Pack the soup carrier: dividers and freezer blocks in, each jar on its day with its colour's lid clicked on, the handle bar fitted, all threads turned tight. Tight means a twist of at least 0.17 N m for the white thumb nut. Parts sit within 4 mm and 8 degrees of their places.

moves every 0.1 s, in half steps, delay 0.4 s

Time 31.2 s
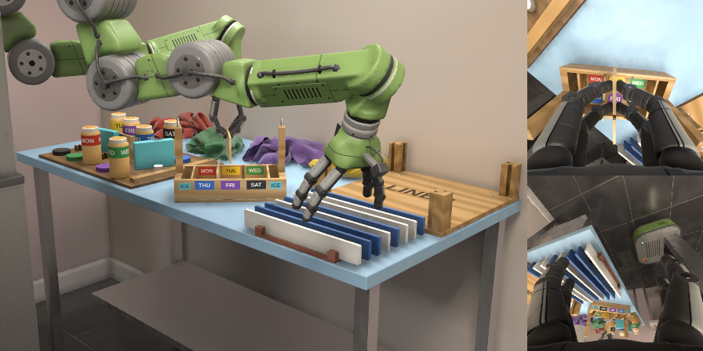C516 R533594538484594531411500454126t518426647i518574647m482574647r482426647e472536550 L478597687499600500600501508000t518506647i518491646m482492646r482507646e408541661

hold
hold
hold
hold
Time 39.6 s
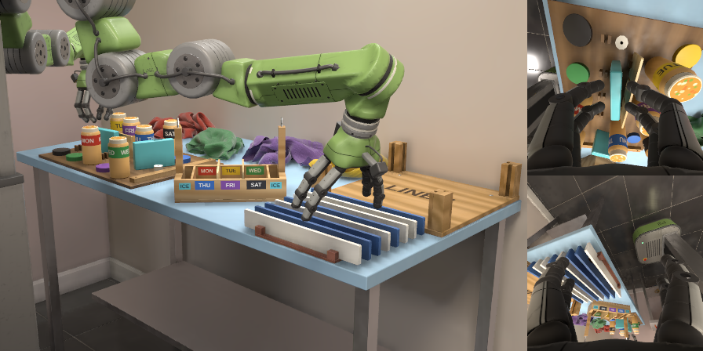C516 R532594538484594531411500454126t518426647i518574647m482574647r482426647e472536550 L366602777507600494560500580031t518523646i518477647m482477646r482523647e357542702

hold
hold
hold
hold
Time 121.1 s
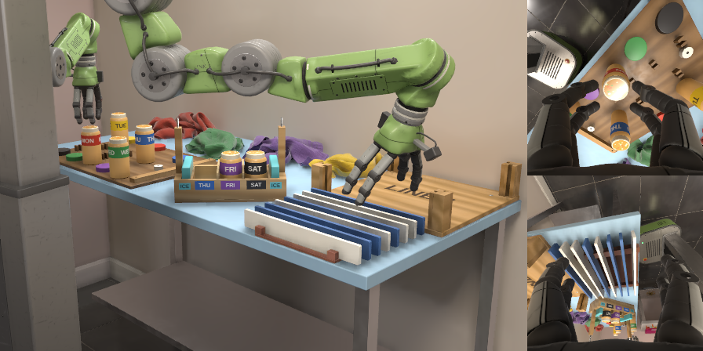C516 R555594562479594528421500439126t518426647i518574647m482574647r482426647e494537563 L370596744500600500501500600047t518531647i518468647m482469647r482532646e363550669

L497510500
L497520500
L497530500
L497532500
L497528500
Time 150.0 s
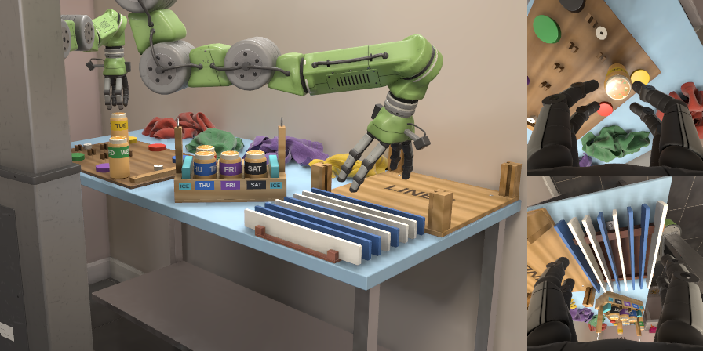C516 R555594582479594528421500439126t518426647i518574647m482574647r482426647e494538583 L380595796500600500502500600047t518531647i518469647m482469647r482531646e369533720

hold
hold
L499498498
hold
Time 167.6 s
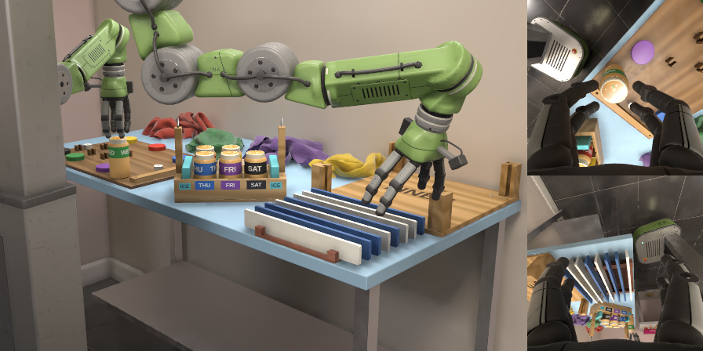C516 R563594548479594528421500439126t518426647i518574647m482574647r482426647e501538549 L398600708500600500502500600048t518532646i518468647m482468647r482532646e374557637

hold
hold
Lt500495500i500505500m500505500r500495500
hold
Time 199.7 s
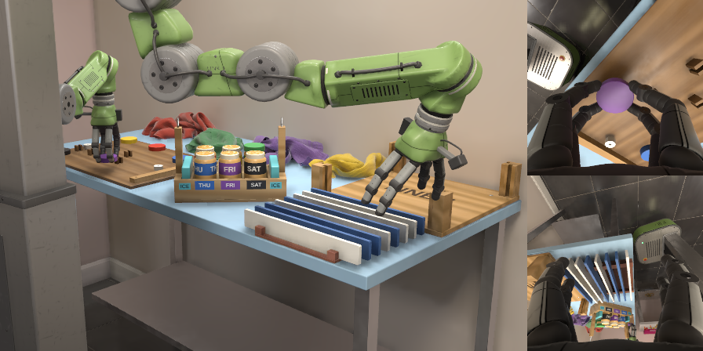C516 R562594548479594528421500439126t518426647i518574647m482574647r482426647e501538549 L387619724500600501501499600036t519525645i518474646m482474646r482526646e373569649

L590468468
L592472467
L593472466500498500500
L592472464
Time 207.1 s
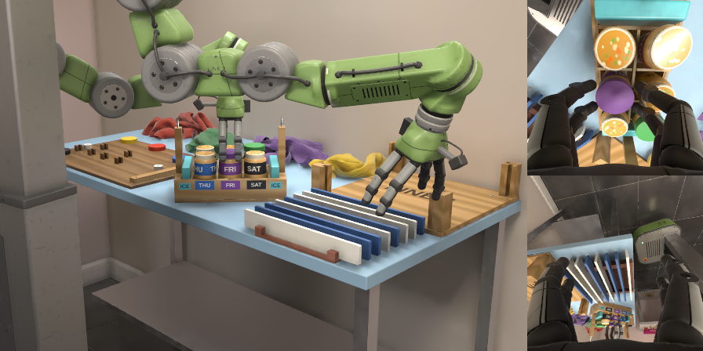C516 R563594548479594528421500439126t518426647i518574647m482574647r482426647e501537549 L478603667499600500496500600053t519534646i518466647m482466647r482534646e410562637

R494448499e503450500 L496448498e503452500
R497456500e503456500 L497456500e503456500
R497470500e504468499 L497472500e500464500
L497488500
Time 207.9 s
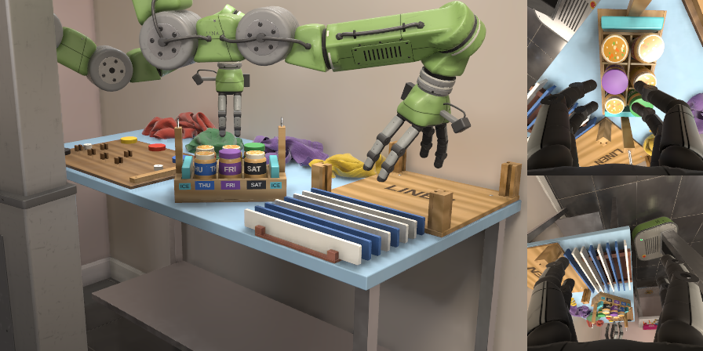C516 R563578547479594528421500439126t518426647i518574647m482574647r482426647e501521549 L477587667499600500496500600053t519534647i518466647m482466647r482534646e410546637

L481494504t500502500i500498500m500498500r500502500
L461490508
L439484514
R496496501 L421480519
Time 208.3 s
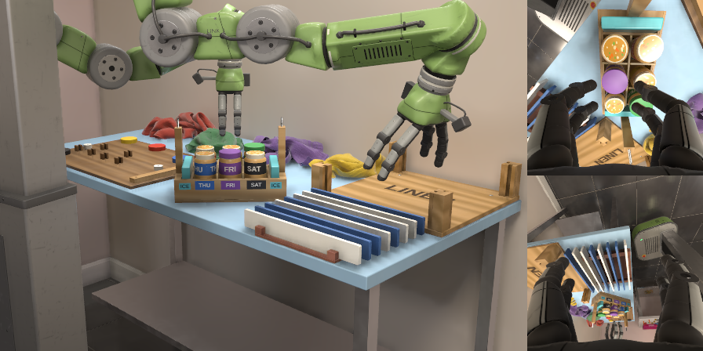C516 R563578547479594528421500439126t518426647i518574647m482574647r482426647e501521549 L478587667499600500496500600053t519534647i518466647m482466647r482534646e410546637

L403480522
L392480520
L387486517
L387494514
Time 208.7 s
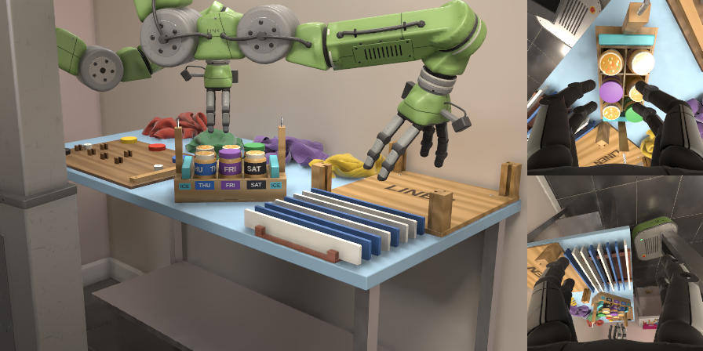C516 R563578547479594528421500439126t518426647i518574647m482574647r482426647e501521549 L466585670500600500496500600056t519536647i518464647m482464647r482536646e401547636

L388504515501498502500
L389514520
L390522529500498503500
L395528538
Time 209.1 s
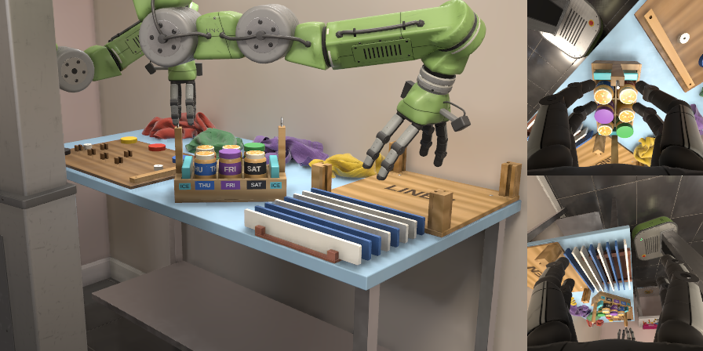C516 R562578548479594528421500439126t518426647i518574647m482574647r482426647e501521549 L445582674500600500496500600056t519536647i518464647m482464647r482536646e389547633

L395534542500498503500
L397534541
L396532540501498502500
L393528536501496502500
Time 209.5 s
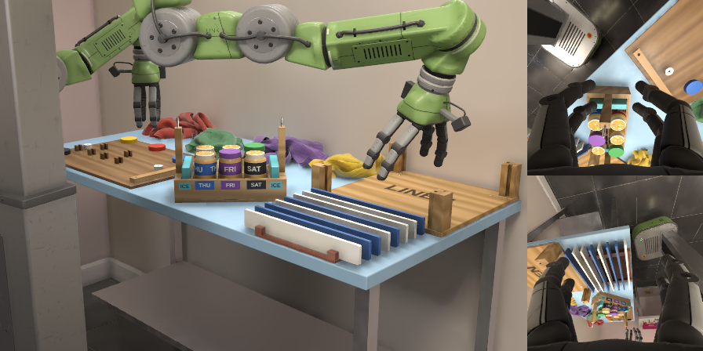C516 R562578547479594528421500439126t518426647i518574647m482574647r482426647e501521549 L420586680500600500495500600056t519536647i518464647m482464647r482536646e373549625

L392524530
L388520525501496502500
L386516519
L384510516501496502500
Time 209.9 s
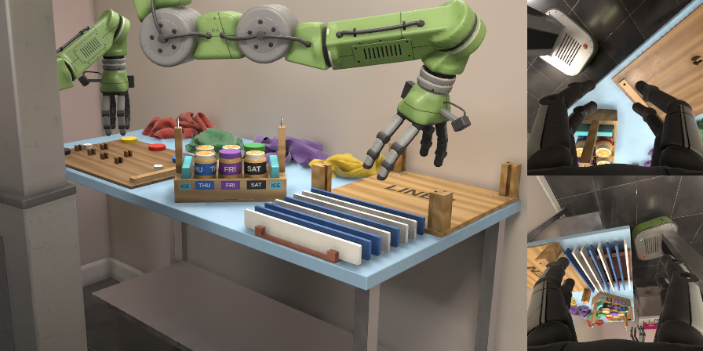C516 R563578548479594528421500439126t518426647i518574647m482574647r482426647e501521549 L400592688500600500493500600056t519536647i518464647m482464647r482536646e369552622

L384504513
L384500509501496502500
L383498504
L384496502501496502500
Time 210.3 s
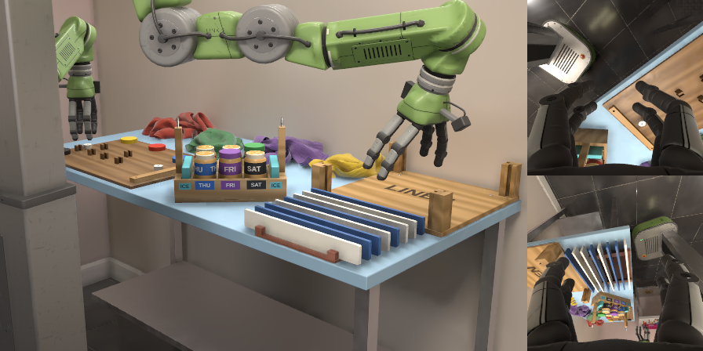C516 R562578548479594528421500439126t518426647i518574647m482574647r482426647e501521549 L377596693500600500491500600056t519536647i518464647m482464647r482536646e367553619

L382494500
L384494502498496501500
L392496500498496501500
L404496499501496502500
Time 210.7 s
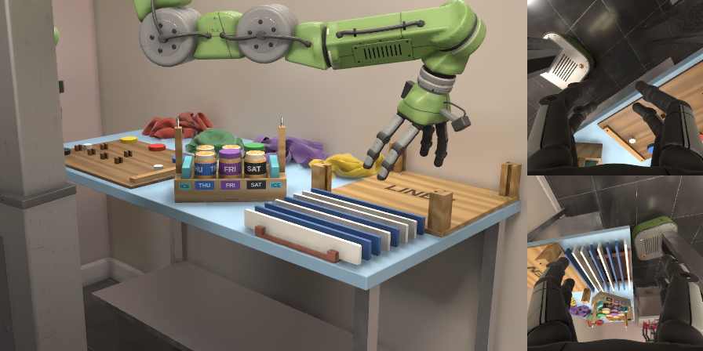C516 R563578548479594528421500439126t518426647i518574647m482574647r482426647e501521549 L353596694501600500488500599056t519536647i518464647m482464647r482536646e366552621

L426496499
L450498499500498503500
L474500499
hold
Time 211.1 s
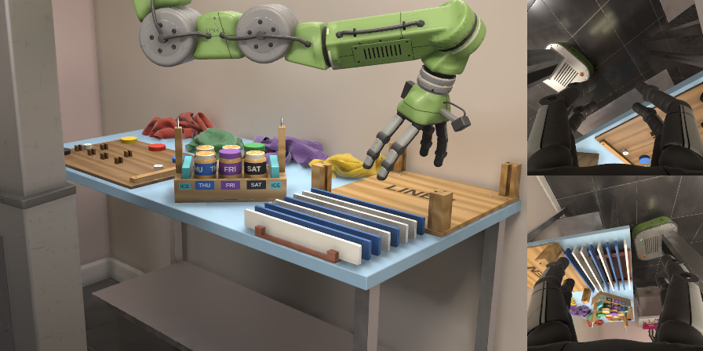C516 R562578548479594528421500439126t518426647i518574647m482574647r482426647e501521549 L327595694501600500485500599056t519536647i518464647m482464647r482536646e361550628

L497500500
hold
hold
B505504497
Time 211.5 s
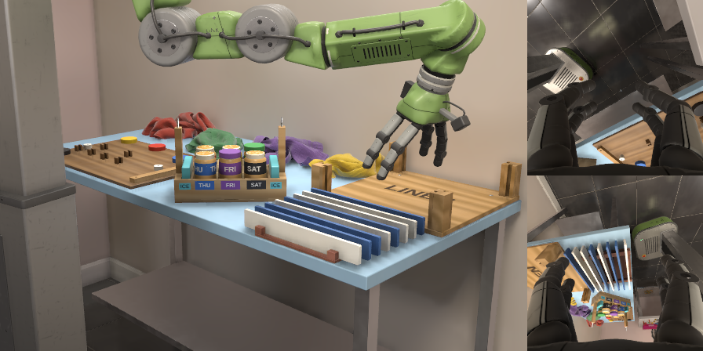C516 R562578548479594528421500439126t518426647i518574647m482574647r482426647e501521549 L321594694500600500484500599056t519536647i518464647m482464647r482536646e359549630

B513512493
B523521489
B531528485
B538534482
B543539479
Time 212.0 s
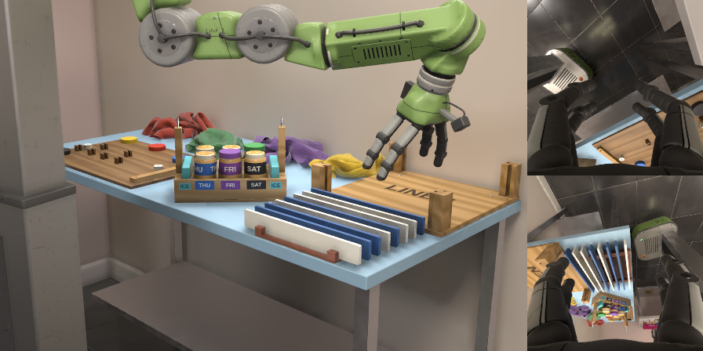C516 R562578547479594528420500439126t518426647i518574647m482574647r482426647e501521549 L321594695500600500484500599056t519536647i518464647m482464647r482536646e359549631

B547542478
B548543477
B547542477
B544539478
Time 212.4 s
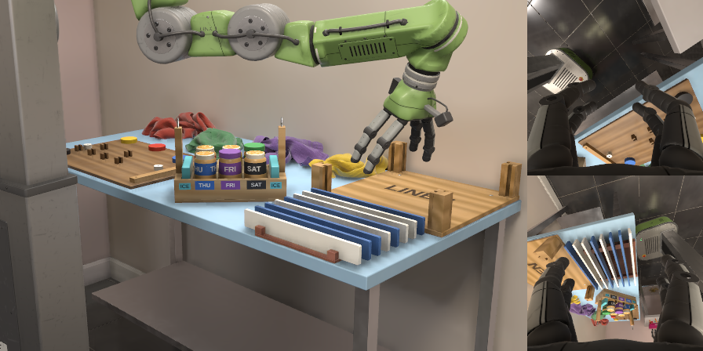C516 R558578559480594529418500443126t518426647i518574647m482574647r482426647e497521562 L324594718500600500489500599056t519536647i518464647m482464647r482536646e359549650

B539535481
B533530484
B525523487
B516514492
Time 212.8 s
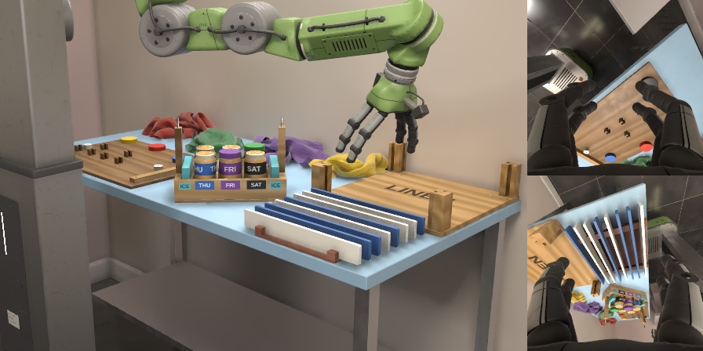C516 R553578578483594530413500450126t518426647i518574647m482574647r482426647e493521587 L333595755500600500497500600056t519536647i518464647m482464647r482536646e363549686

B507506497
hold
hold
hold
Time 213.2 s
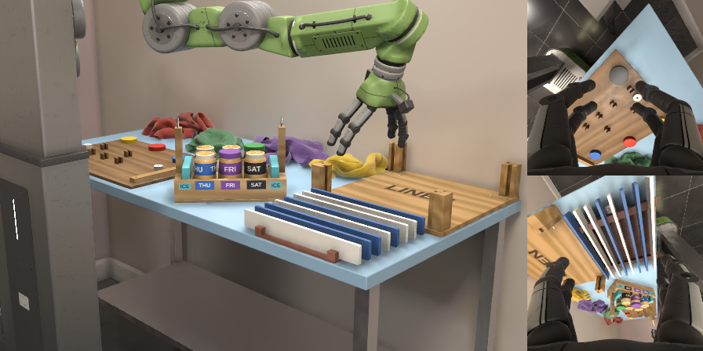C516 R551577587484594530412500453126t518426647i518574647m482574647r482426647e491521597 L337595772500600499501501600056t519536647i518464647m482464647r482536646e365549700

hold
hold
hold
hold
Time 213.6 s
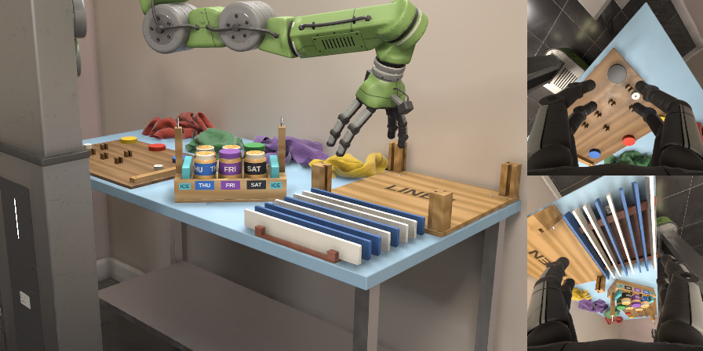C516 R551578586484594531412500453126t518426647i518574647m482574647r482426647e491521598 L338594771500600500501500600056t519536647i518464647m482464647r482536646e365549703

hold
hold
L498514497
L498532501
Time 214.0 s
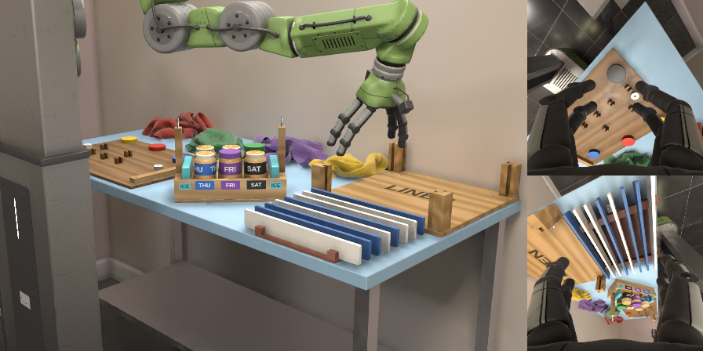C516 R551578588484594531412500453126t518426647i518574647m482574647r482426647e491521599 L338595773500600500501500600056t519536647i518464647m482464647r482536646e365549703

L500554503
L500572503
L498580501
L498576501
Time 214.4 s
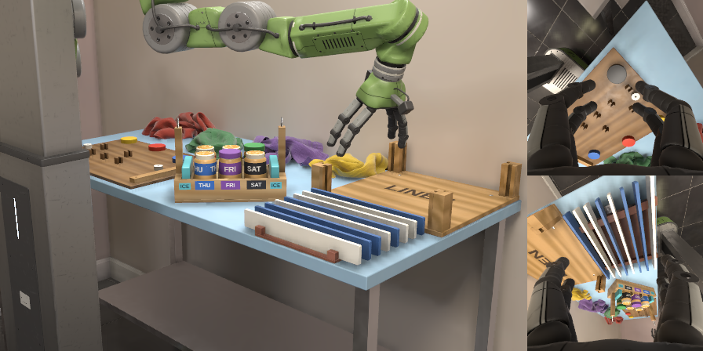C516 R551578587484594531412500453126t518426647i518574647m482574647r482426647e491521599 L338597772500600500501500600056t519536647i518464647m482464647r482536646e365550703

L497560500
L499542498
L499520498
hold
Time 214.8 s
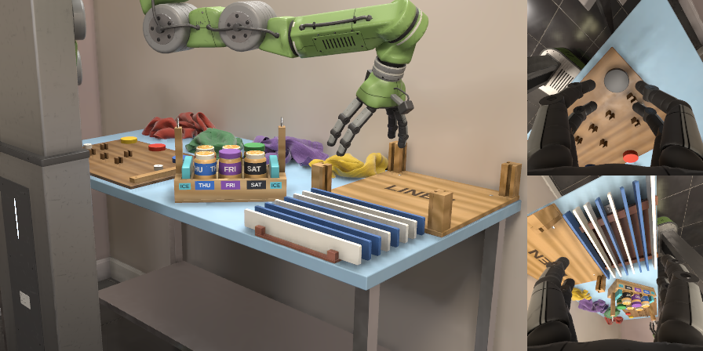C516 R551578587484594531412500453126t518426647i518574647m482574647r482426647e491521599 L338612773500600499501501600056t519536647i518464647m482464647r482536646e366555702

L497500500502502499500
hold
hold
hold
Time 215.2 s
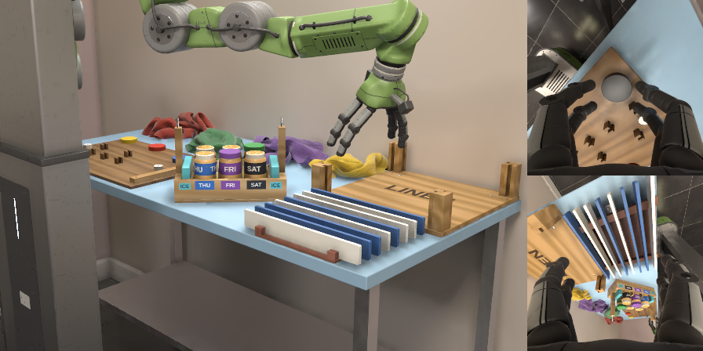C516 R551578587484594531412500453126t518426647i518574647m482574647r482426647e491521599 L338620773500600500501500600056t519536647i518464647m482464647r482536646e366557701

hold
L498508501
L500516503
L500524503
L498530501500498500500
L498526501
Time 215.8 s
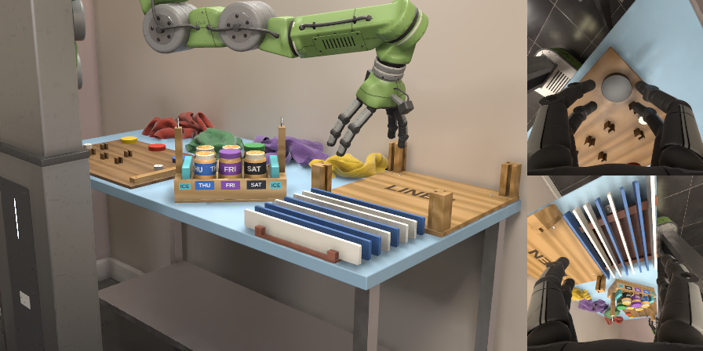C516 R551578587484594531412500453126t518426647i518574647m482574647r482426647e491521599 L338620773500600500502500600056t519536647i518464647m482464647r482536646e366557701

L497520500
hold
hold
Lt500497500i500503500m500503500r500497500
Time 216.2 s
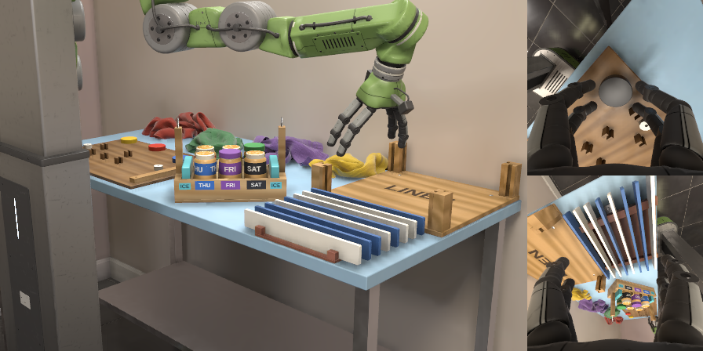C516 R551578587484594531412500453126t518426647i518574647m482574647r482426647e491521599 L338625773500600500501500600056t519536647i518464647m482464647r482536646e366559702

Lt500494500i500505500m500505500r500495500
Li500505500m500505500
Lt500494500i500505500m500505500r500495500
Lt500494500i500506500m500505500r500495500
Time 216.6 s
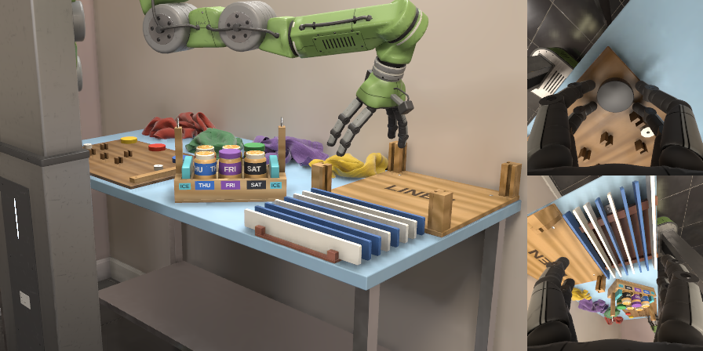C516 R551578587484594531412500453126t518426647i518574647m482574647r482426647e491521599 L338627773500600500501500600056t519536647i518464647m482464647r482536646e366559702

Lt500494500i500506500m500505500r500495500
Lt500499500i500506500m500501500r500495500
Lt500493498i500509498m500509498r500492499
L498502501t500479493i500528490m500529490r500474491
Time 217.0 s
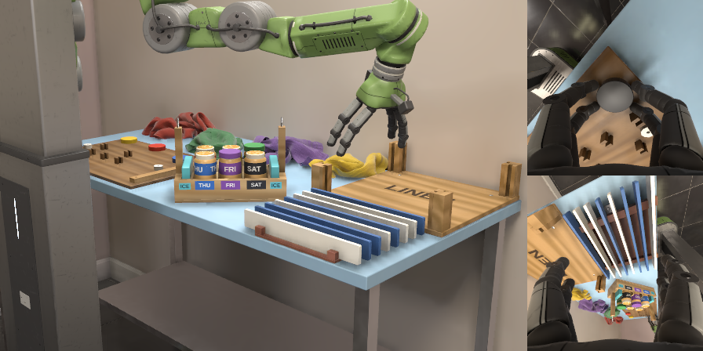C516 R551578587484594531412500453126t518426647i518574647m482574647r482426647e491521599 L338627773500600500501500600044t519529647i518469647m482469647r482531646e366559702

Lt500467485i500544478m500544478r500458479
Lt499464482i500548473m500548473r500453474
L499500498t499466483m500547474
Lr500455475
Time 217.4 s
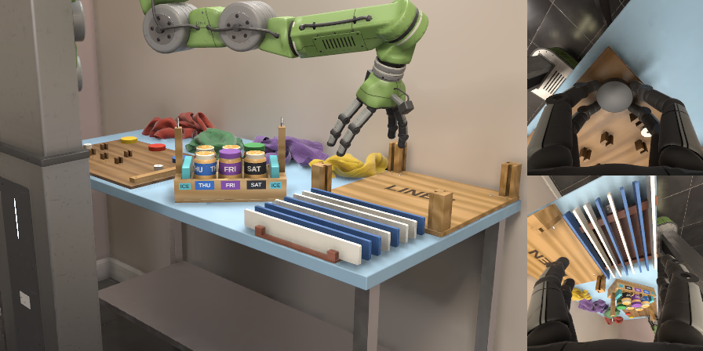C516 R551578587484594531412500453126t518426647i518574647m482574647r482426647e491521599 L338627773500600500501500600038t519526647i518472647m482472647r482527647e366559702

Li500546474m500546475
hold
L497498500
L497486500
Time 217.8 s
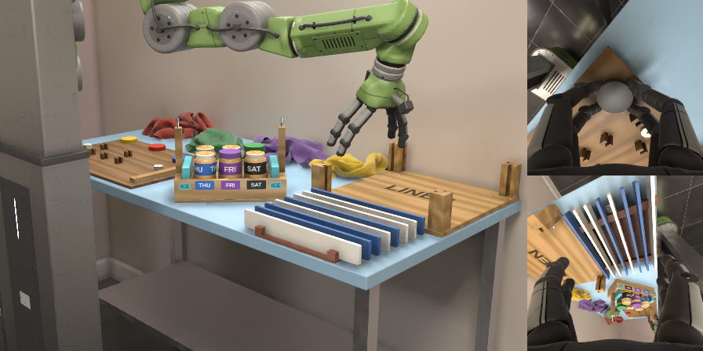C516 R551578587484594531412500453126t518426647i518574647m482574647r482426647e491521599 L338627773500600500501500600035t520524646i518474646m482473646r482526646e366559702

L502470499
L517460496
L535458487
L561462482
L583468475
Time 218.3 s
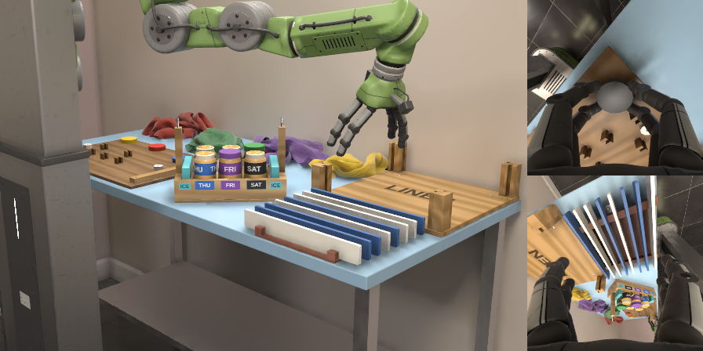C516 R551578587484594531412500453126t518426647i518574647m482574647r482426647e491521599 L338625773500600500501500600034t520524646i518474646m482473646r482526646e366559702

L595476472
L601484473
L602490474
L604494473499498498500
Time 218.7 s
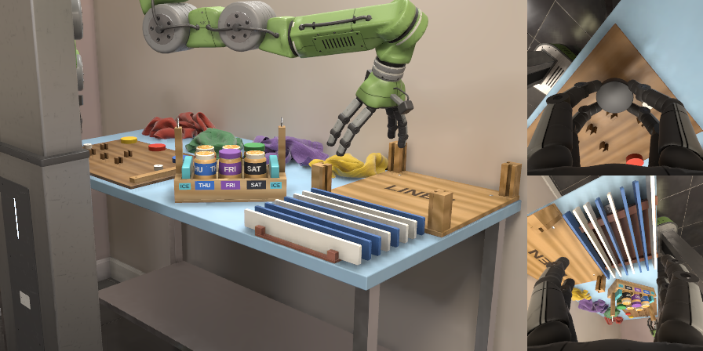C516 R551578587484594531412500453126t518426647i518574647m482574647r482426647e491521599 L351616770500600500501500600034t520524646i518474646m482473646r482526646e369557695

L601496470
L602496467
L602494464
L600494458
